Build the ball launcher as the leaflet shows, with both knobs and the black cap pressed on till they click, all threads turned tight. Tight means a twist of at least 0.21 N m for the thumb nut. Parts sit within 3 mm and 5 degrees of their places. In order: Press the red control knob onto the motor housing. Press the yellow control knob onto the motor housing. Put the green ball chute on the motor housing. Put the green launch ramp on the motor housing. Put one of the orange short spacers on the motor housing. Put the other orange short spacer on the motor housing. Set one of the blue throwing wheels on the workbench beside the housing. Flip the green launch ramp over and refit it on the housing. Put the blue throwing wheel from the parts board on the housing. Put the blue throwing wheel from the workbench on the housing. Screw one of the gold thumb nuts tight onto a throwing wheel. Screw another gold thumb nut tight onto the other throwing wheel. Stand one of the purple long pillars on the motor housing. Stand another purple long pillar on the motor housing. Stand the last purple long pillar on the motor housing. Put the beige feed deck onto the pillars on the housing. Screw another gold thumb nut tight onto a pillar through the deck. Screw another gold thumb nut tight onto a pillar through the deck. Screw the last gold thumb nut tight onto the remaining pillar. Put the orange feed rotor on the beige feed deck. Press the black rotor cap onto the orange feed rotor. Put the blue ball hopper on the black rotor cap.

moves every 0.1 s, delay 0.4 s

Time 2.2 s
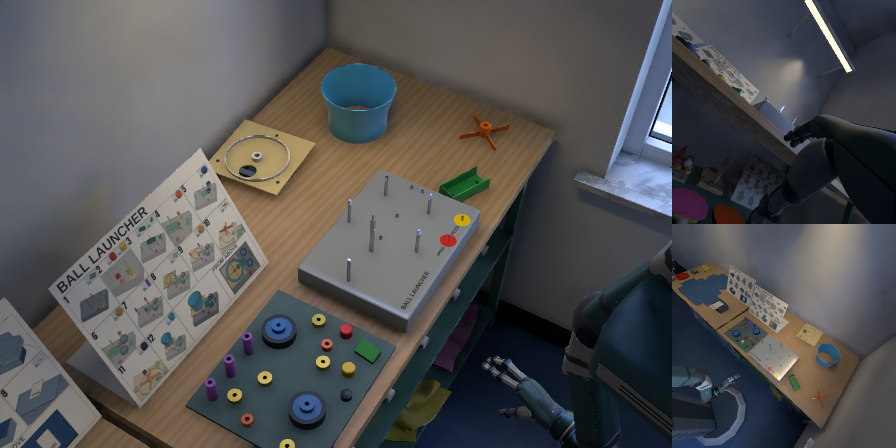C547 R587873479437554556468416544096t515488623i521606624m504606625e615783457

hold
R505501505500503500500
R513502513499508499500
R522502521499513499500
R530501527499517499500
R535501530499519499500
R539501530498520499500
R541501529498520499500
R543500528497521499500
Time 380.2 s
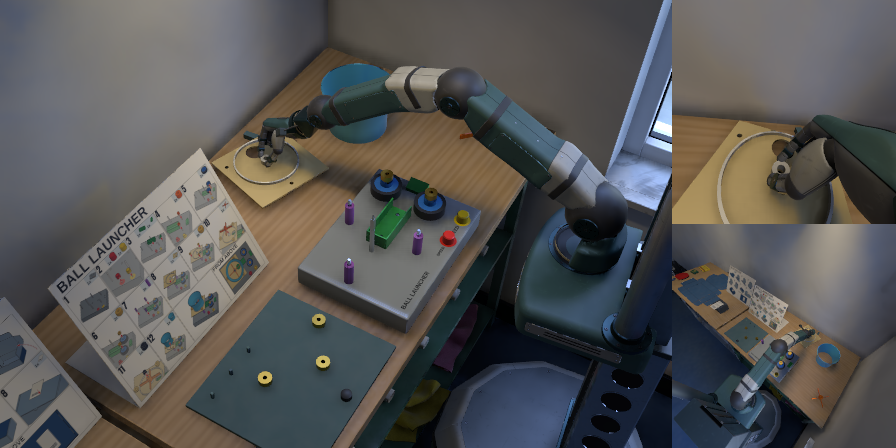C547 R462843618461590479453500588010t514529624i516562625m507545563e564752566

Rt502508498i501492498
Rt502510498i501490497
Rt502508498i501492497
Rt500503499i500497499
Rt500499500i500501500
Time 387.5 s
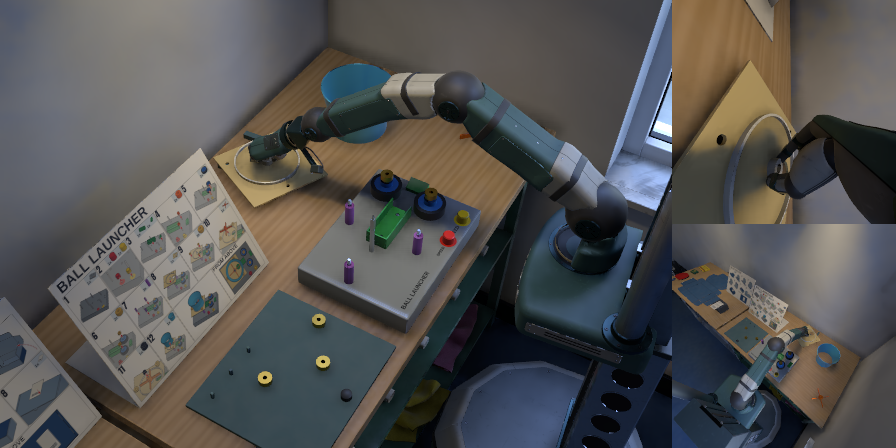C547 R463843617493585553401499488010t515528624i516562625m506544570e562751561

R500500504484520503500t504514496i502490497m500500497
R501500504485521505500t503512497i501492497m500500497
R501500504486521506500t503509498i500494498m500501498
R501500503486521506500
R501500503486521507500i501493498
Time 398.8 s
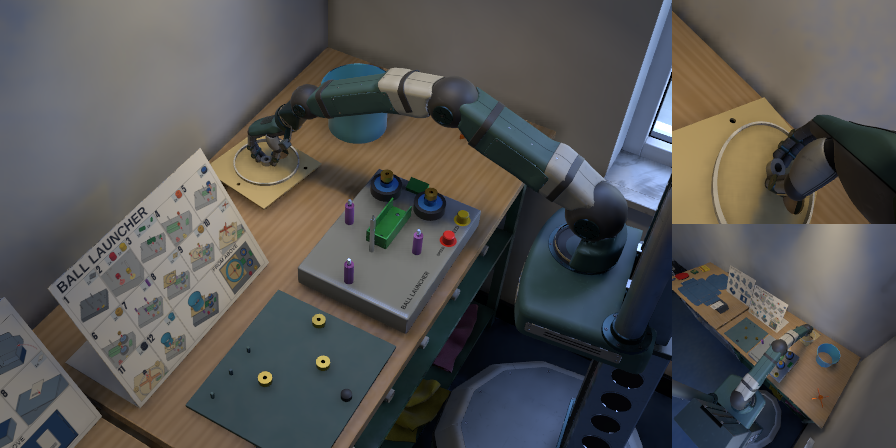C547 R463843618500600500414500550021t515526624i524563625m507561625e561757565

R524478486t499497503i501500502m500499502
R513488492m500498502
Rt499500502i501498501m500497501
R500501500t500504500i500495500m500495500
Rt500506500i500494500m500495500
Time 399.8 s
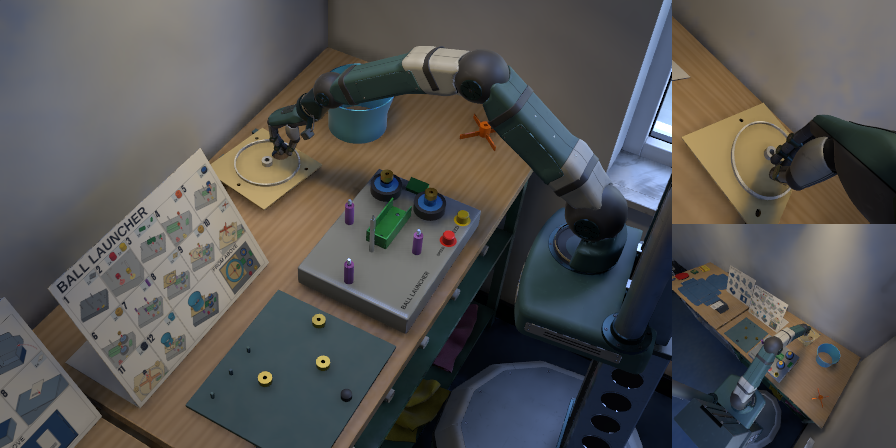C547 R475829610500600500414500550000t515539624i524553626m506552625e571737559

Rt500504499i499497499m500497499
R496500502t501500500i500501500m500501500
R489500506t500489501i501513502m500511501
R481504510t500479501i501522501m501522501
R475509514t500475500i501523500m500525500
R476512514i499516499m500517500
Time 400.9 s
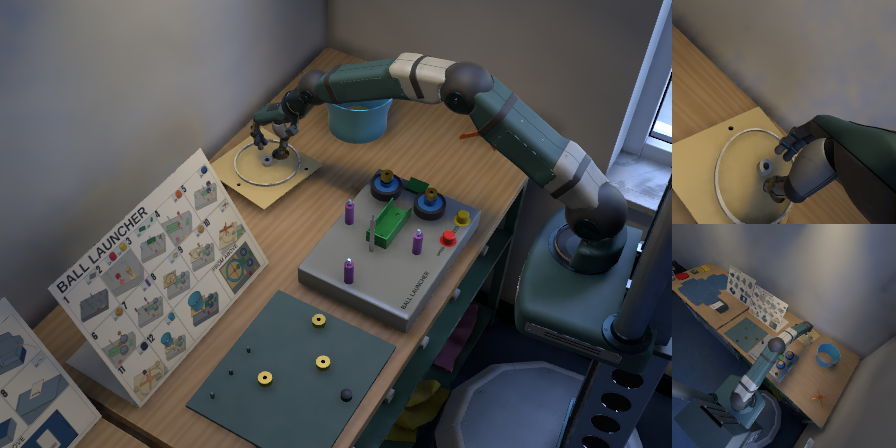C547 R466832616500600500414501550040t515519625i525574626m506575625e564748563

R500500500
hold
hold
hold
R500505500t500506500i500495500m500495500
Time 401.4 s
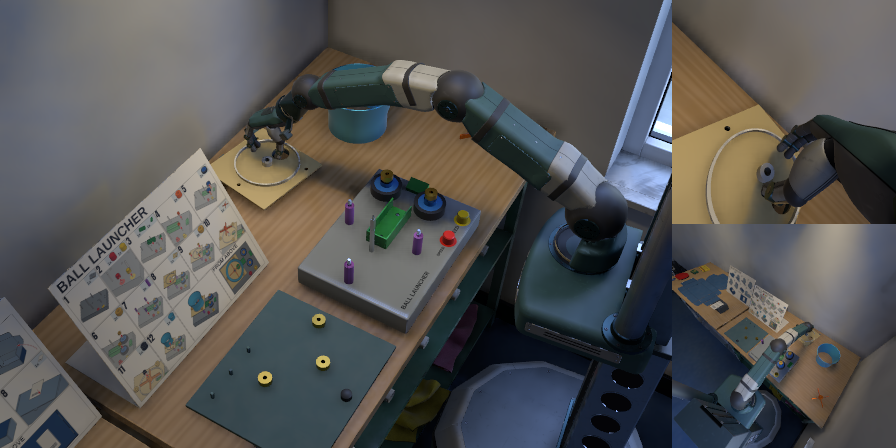C547 R464836617500600500414500550047t515516624i524578625m507578625e562753564

R500509499
R499513499t500501500i500498500m500498500
R499513500t500506499i500497499m500497499
R500512500t500499500i500499500m500499500
R500508500t500506499i499497499m500497499
R500503500500500500500t500510499i499494500m500495499
Rt500498500i500501500m500501500
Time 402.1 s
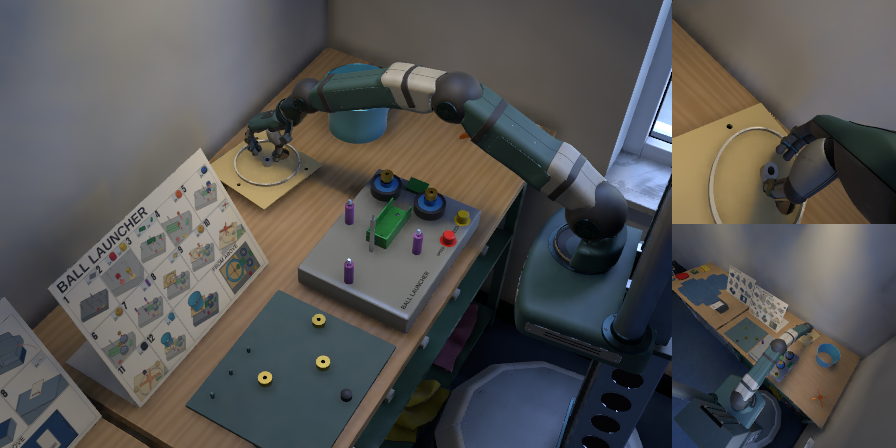C547 R463839617500600500413500550038t515520624i524574625m506574625e562754565

Rt500496501i501502501m500502501
Rt500494501
hold
R500501500
R500502500
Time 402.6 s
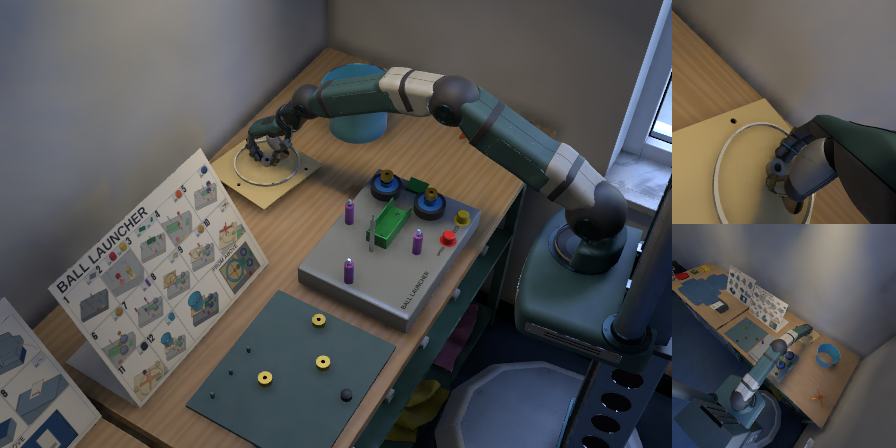C547 R463843617500600500413500550028t515527623i523569625m506570624e561756565

R500503500
R500503500
R500503500
R501504500
Ri499500500
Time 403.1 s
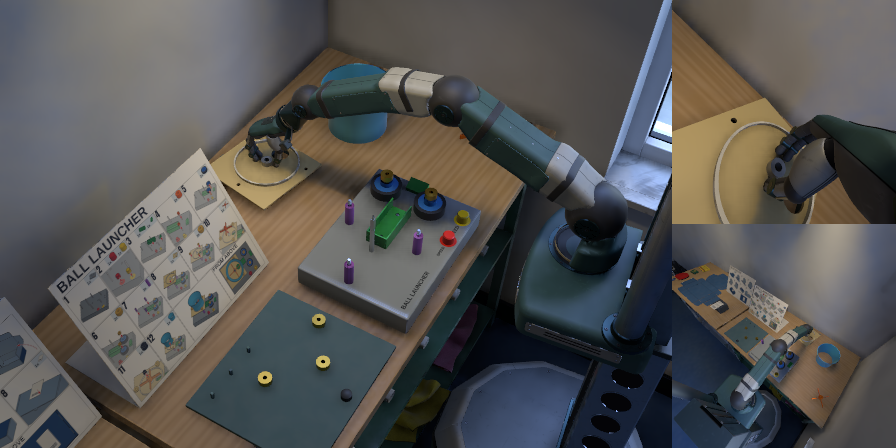C547 R463843617500600500413500550036t515521624i524572626m506573625e561756565

R500500500
hold
hold
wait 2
Ri501500500
Rt500505500i501495500m500495500
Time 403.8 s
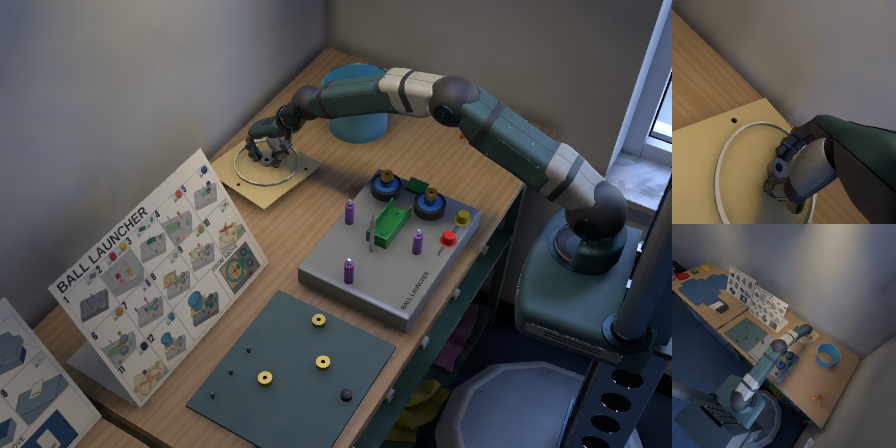C547 R463843617500600500413500550036t515521624i523572626m506573625e561756565

R501501500501500501500
R502501500502500503500t500505500i500494500m500495500
Rt500504500i500494500m500495500
Rt500504500i500494500m500495500
Rt499504500i500494500m500495500
R500502500t499505500i499499500m500495500
Rt499505500i499500499m500495500
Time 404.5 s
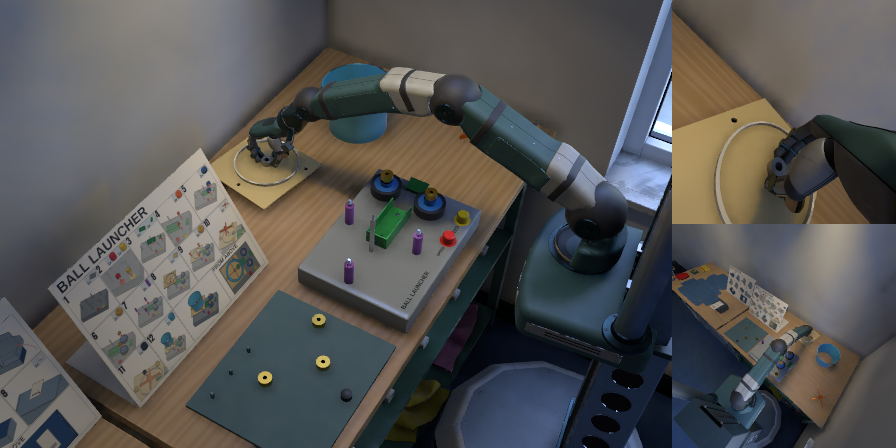C547 R464843617497600501413497550027t516525624i524566626m506567625e561755565

Rt500504499i499495499m500498499
Rt501511497i499490498m500495497
Rt502518494i498487496m499491495
Rt502519494i498487496
Rt502520494i498486496m499490496
Rt502519494
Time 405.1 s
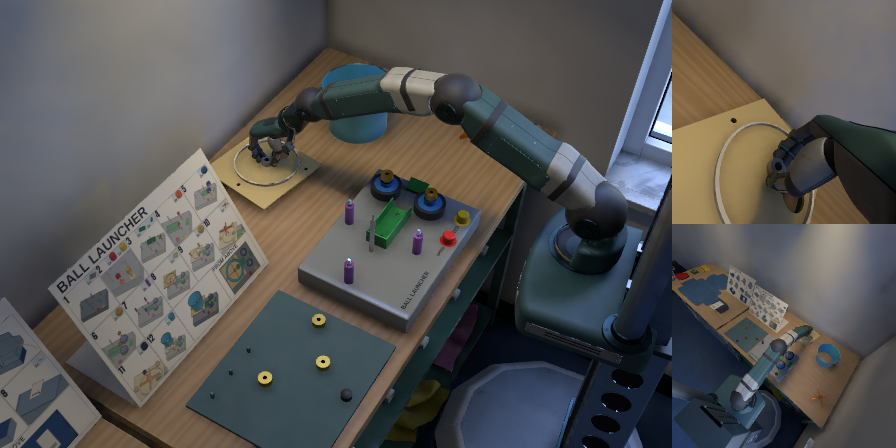C547 R463843617497600502414497550020t515529625i524564626m507562626e561755565

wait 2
R500501500
R500500500
R500499500
R500498500
R500496500
R500495500
R500494500
R500494500
R500495500t503520493i497487495m500492497
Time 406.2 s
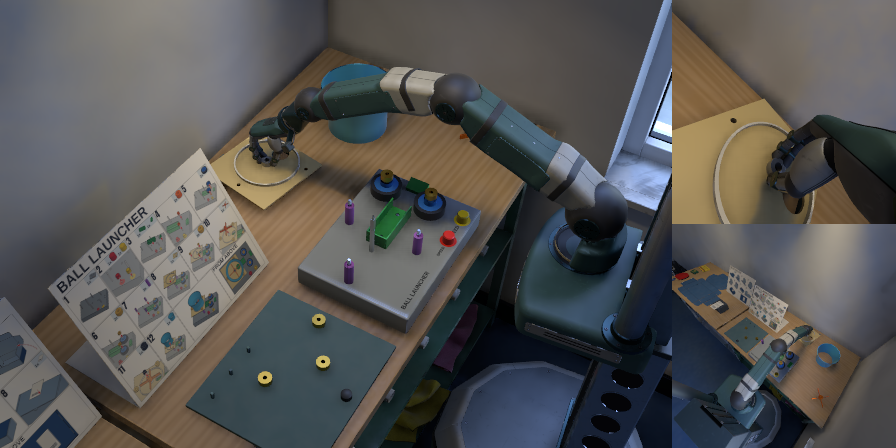C547 R463843617497600501414497550016t515529624i525561626m506560625e561755565

hold
R500498500
hold
hold
hold
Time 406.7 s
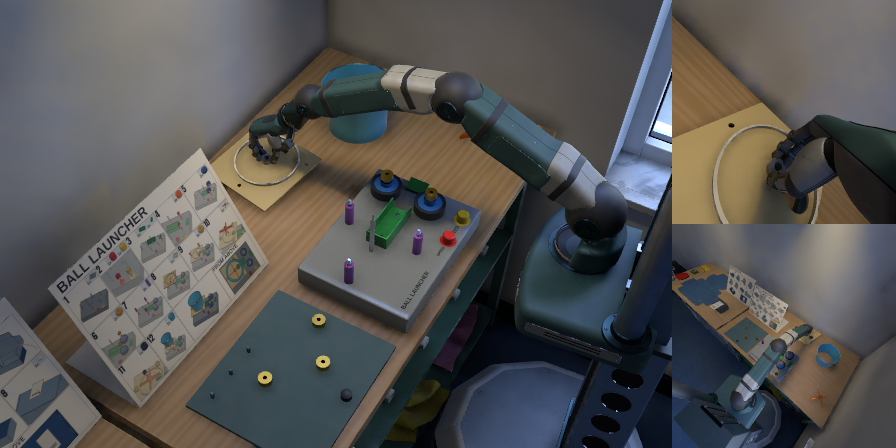C547 R463841617497600502413497550016t515529624i525561626m506560625e562754564

R500498500
R500496500
R500494500
R500493499
R500492499
R500491499
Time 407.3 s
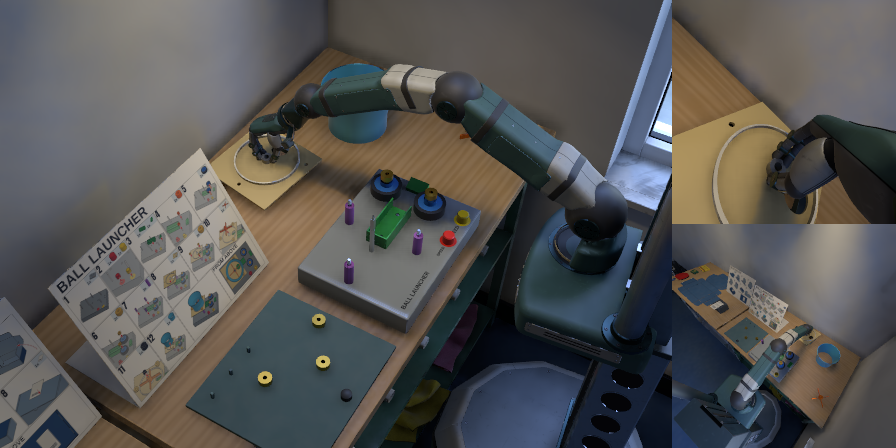C547 R463840617497600502413497550016t515529624i525561626m506560625e562753565

R500492500
R500493500
R500495500
hold
hold
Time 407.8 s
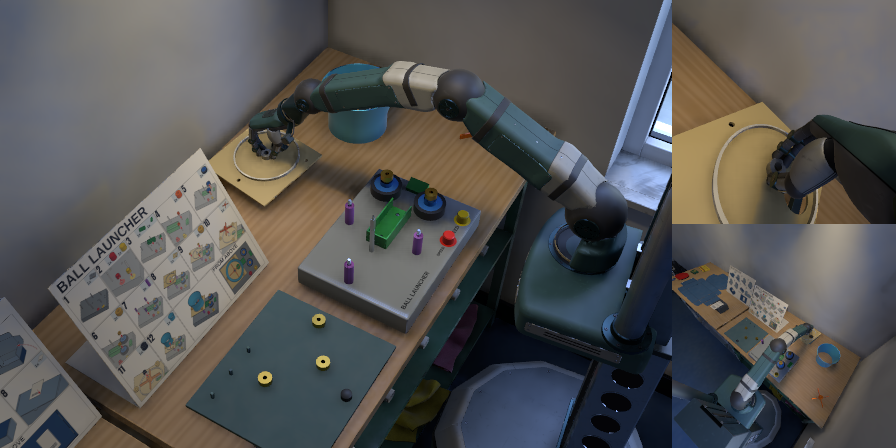C547 R463837617497600502413497550016t515529624i525561626m506560625e562752564

hold
hold
R501493499
R502486499
R507478496
R513474492
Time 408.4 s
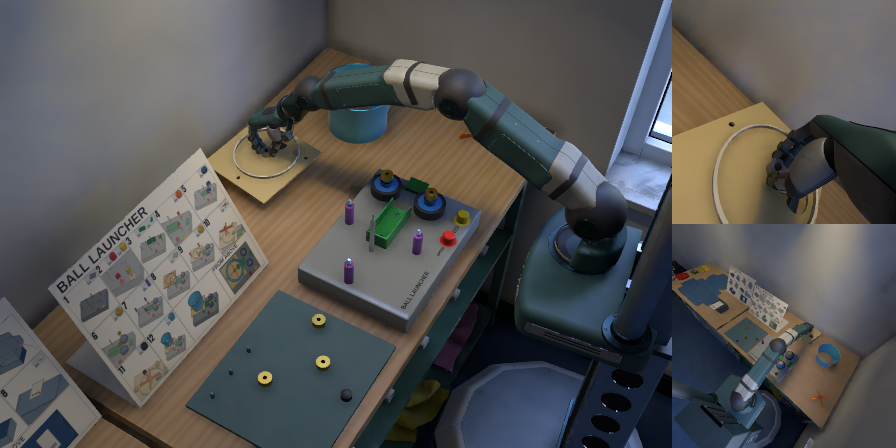C547 R463836617497600502413497550016t515529624i525561626m506560625e563751564

R523472486
R531472481
R536474478
R538475478
R538476478
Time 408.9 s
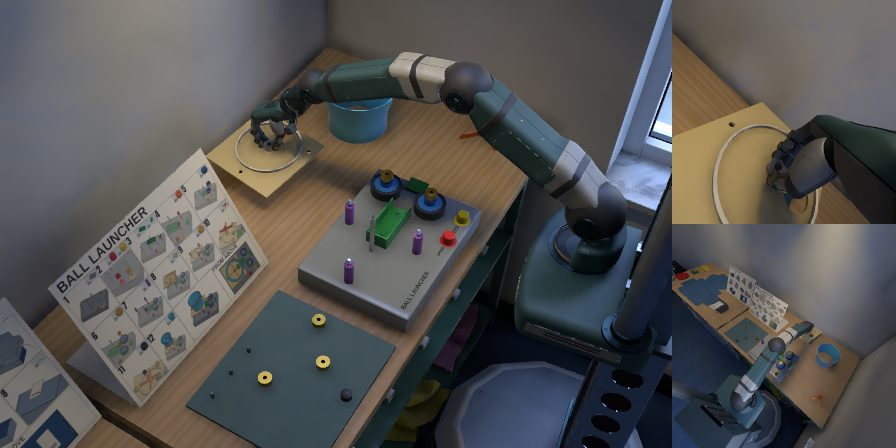C547 R466828616497600502413497550016t515529624i525561626m506560625e566745562

R538476478
R538477477
R538478477
R538479477
R539479477
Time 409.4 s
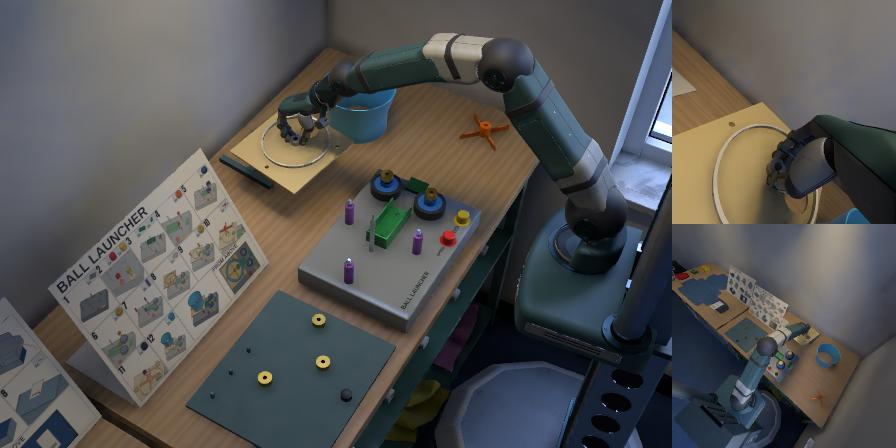C547 R484816606497600502414496550016t515529624i525561626m506560625e581725554

R539480477
R539480478
R535483479
R531487482
R523493486
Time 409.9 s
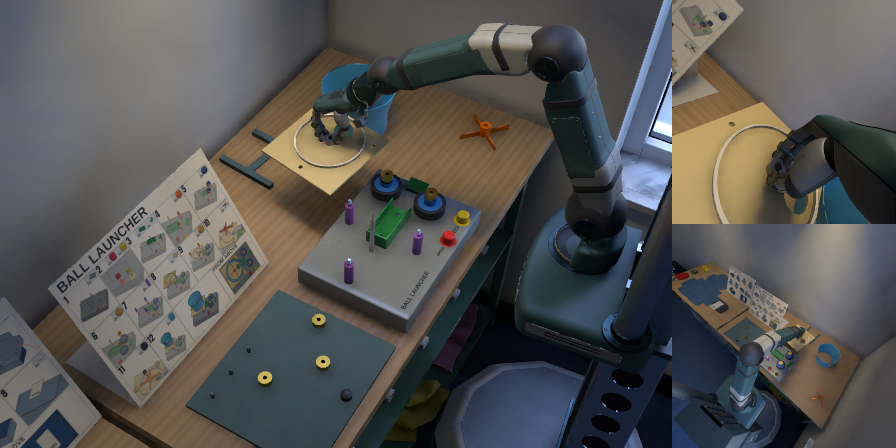C547 R503805594496600502414496550016t515529624i525561626m506560625e599712543

R515498491
R507500495
hold
hold
hold
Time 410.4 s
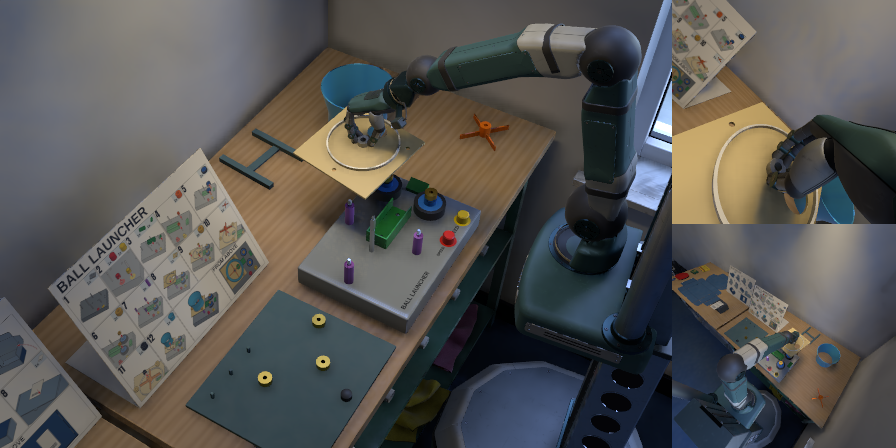C547 R520798584497600502414496550016t515529624i525561626m506560625e617706533

Ri497486495m500493497
B499500500
B491500500
B476500500
B460500500
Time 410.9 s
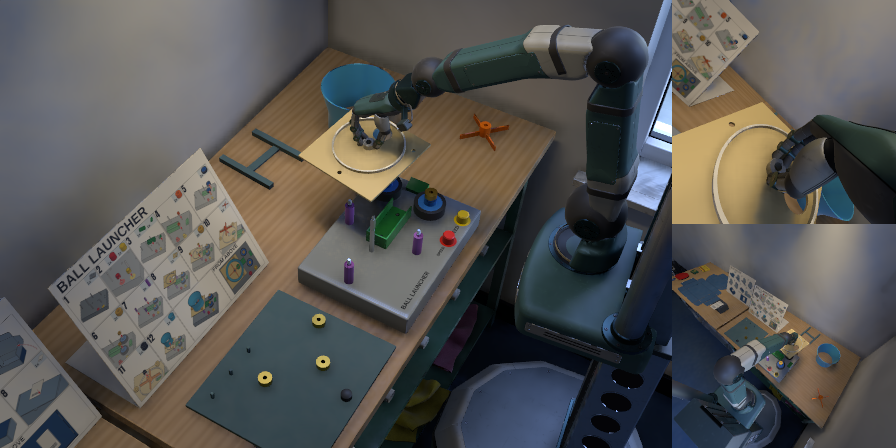C547 R522798583497600502413497550016t515529624i525561626m506560625e618706532

B449500501
B443500501
B445500501
B453500500
B467500500
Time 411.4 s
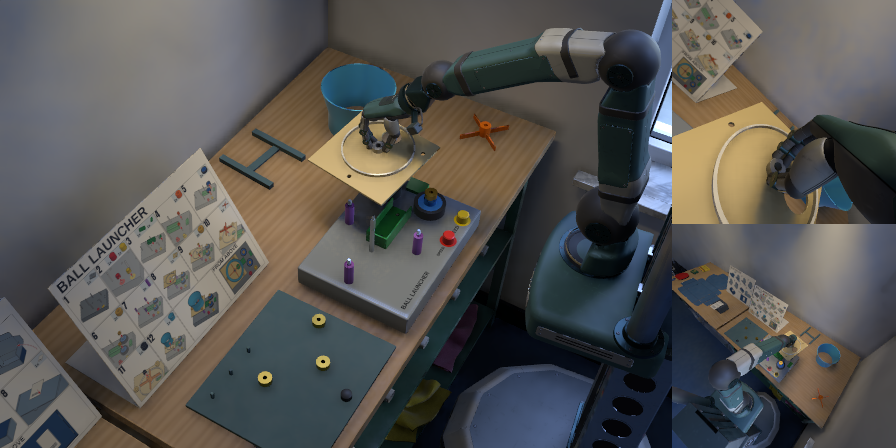C547 R529798580498600501413497550017t515529624i524561626m506560625e626706528

B484500500
hold
hold
hold
hold
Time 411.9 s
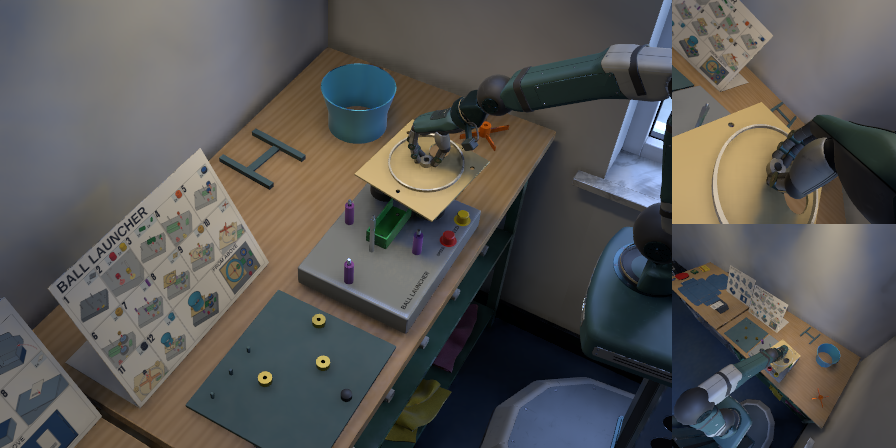C547 R552798569497600502413497550017t515529624i524561626m506560625e648706518

hold
hold
R495497495500499500500
R489495488499497500500
R480496481498496501500
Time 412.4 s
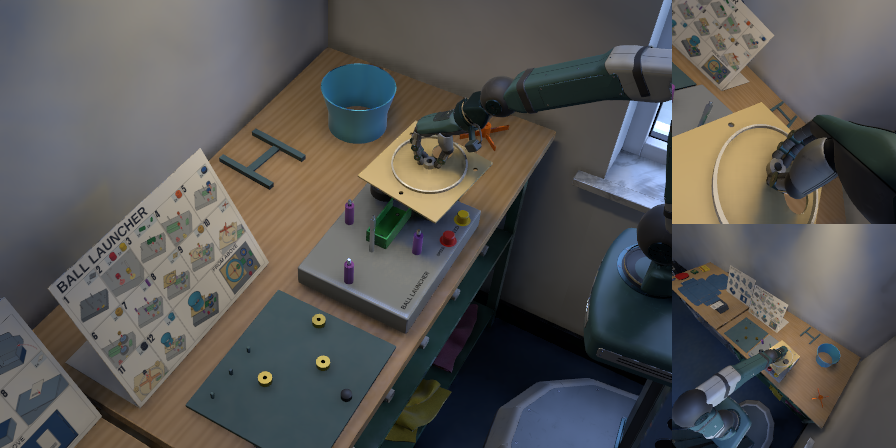C547 R553798569497600502413497550017t515529624i524561626m506560625e649706518

R474498475498496502500
R470500472497496503500
R470502470497496502500
R469504469497496502500
R469505469497496502500
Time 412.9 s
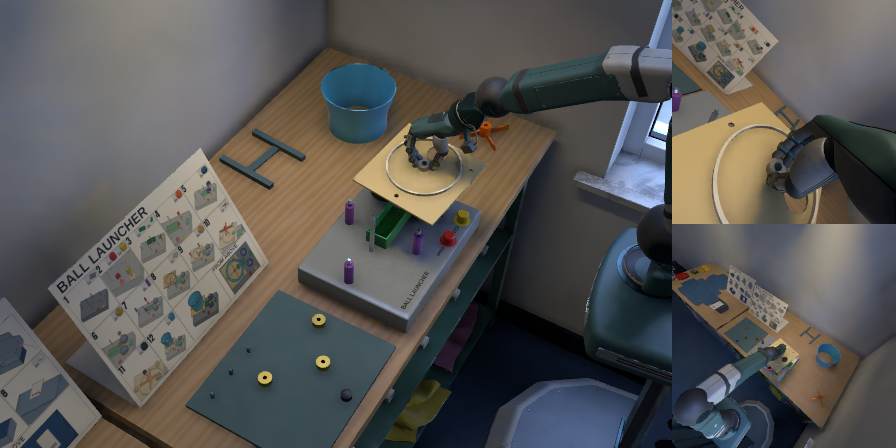C547 R548797565497600501412497547017t515529624i524561626m506560625e648706518

R471506470498495502500
R473506473498495501500
R479508478499496501500
R485510484499497501500
R493509491
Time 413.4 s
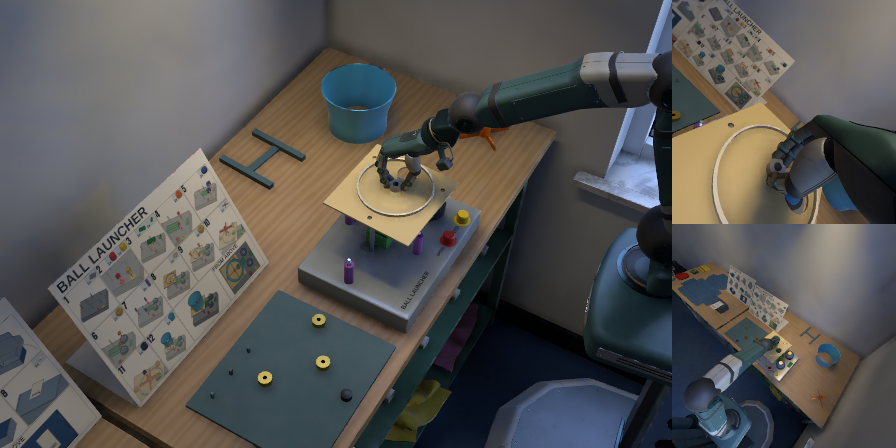C547 R533798551494600495409496541017t515529624i524561626m506560625e639708519

R498507496
R500504499
hold
hold
hold
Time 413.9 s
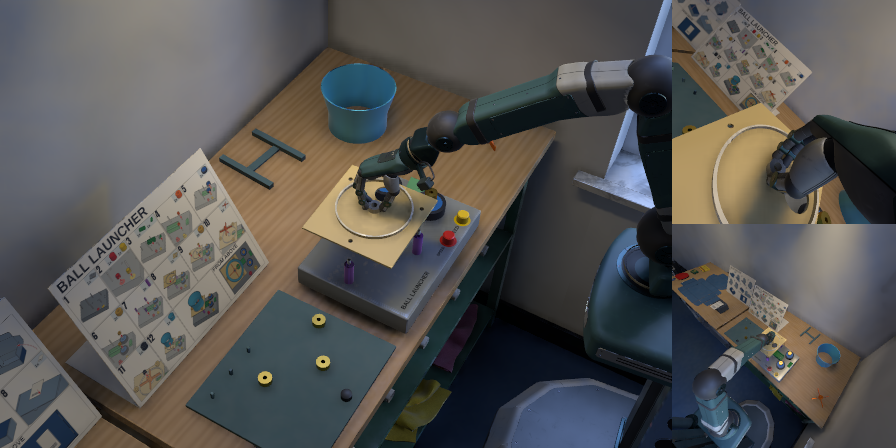C547 R524803542493600494406496535017t515529624i524561626m506560625e631710519

hold
hold
hold
hold
R500500499
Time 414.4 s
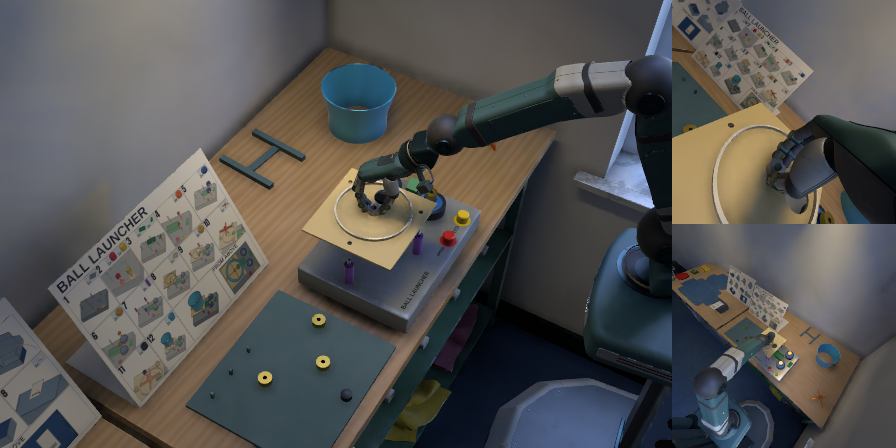C547 R524804541493600493406496535017t515529624i524561626m506560625e630711519

R501502499
R501504499
R501504499
R501505499
R501505500
R500505500
R500505500
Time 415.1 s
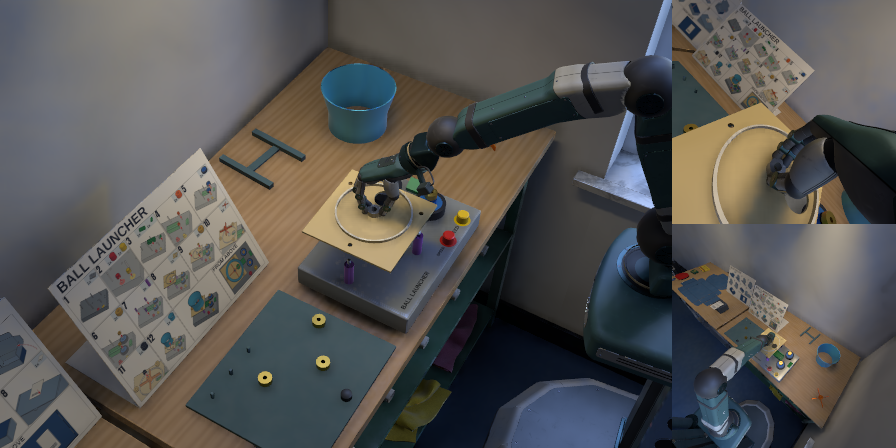C547 R524805541493600493406496535017t515529624i524561626m506560625e630711519

R500505499
R500505500
R500505500
R500505500
R500505499t504520494m500494498
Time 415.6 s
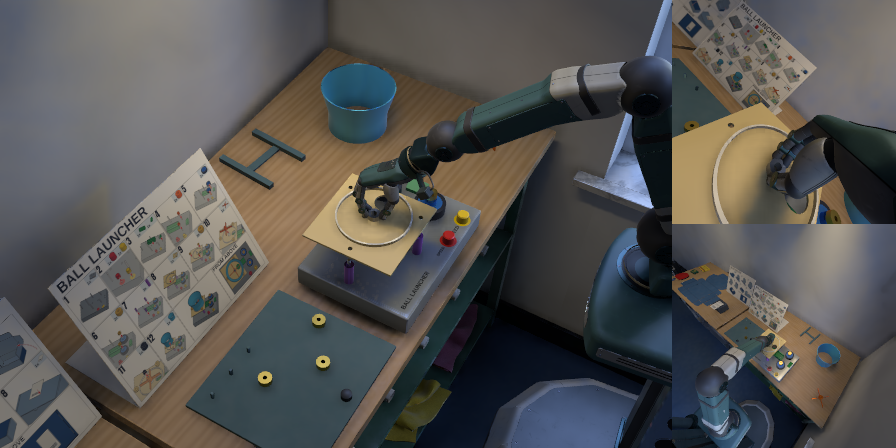C547 R524808541493600493406496535017t515529624i524561626m506560625e629711520

R500504500
R500505500
R501505500
R501505499
R500505500
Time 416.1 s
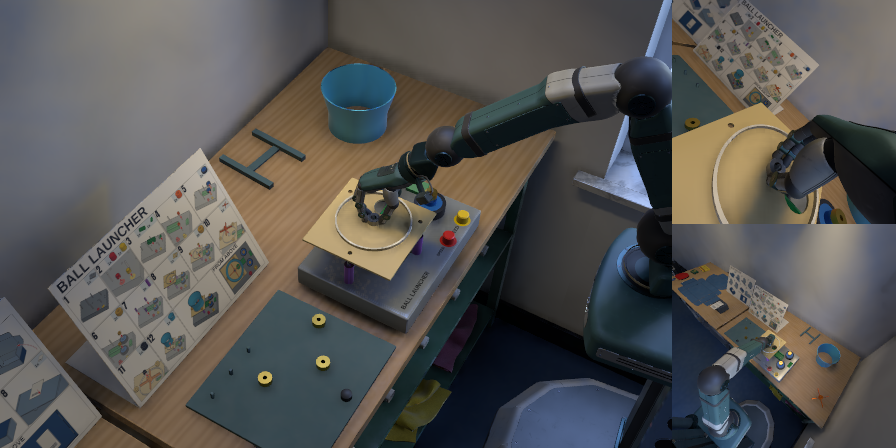C547 R524811541493600493406496535017t515529624i524561626m507560625e627712520

R500505499
R500505500
R501505500
R501505500
R500505499
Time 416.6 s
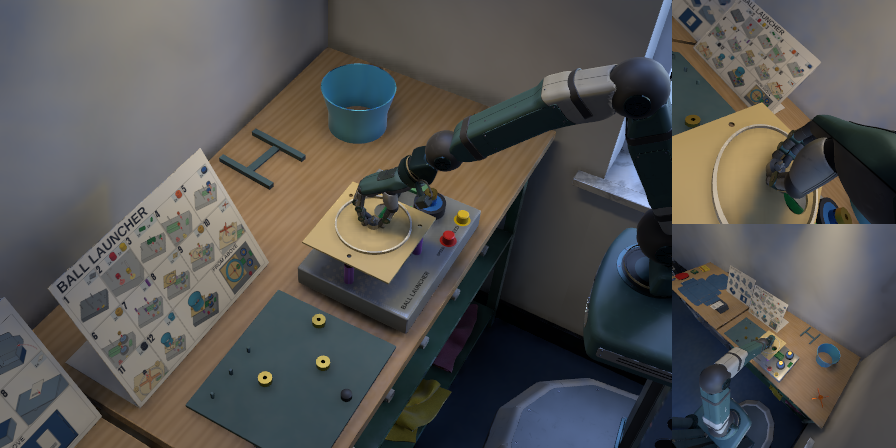C547 R524814541493600493406496535017t516529624i524561626m507560625e626713520

R500505499
R500505499
R500507500
R500499500
hold
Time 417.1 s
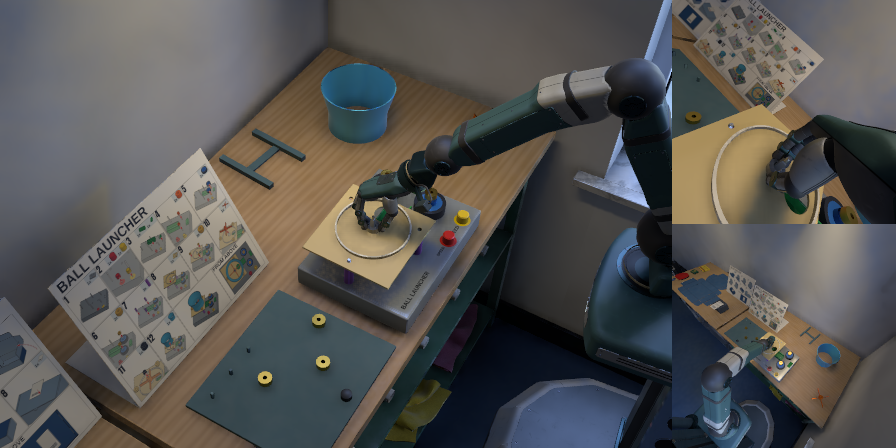C547 R524817541493600493406496535017t516529624i524561626m507560625e624713521

hold
hold
hold
hold
R501499499t502520494
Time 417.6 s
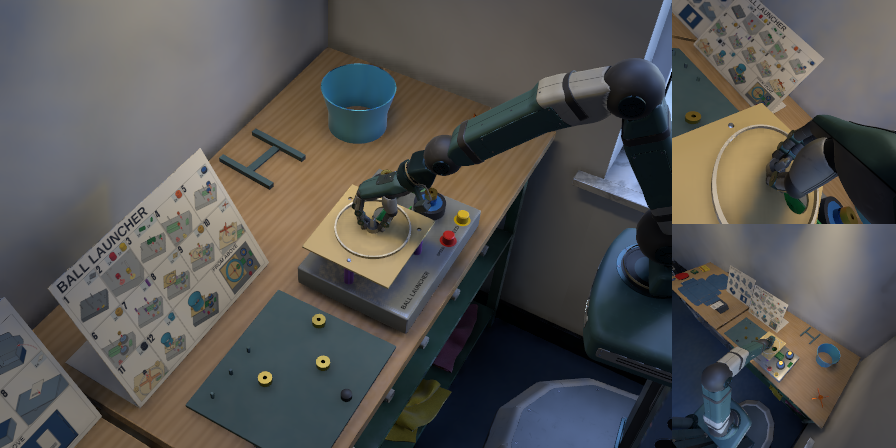C547 R524817541493600493406496535017t516529624i524561626m507560625e624713521

R501500499
R500501499500499499500
R500500499501498499500
R500499499502497499500
R500499499502497500500
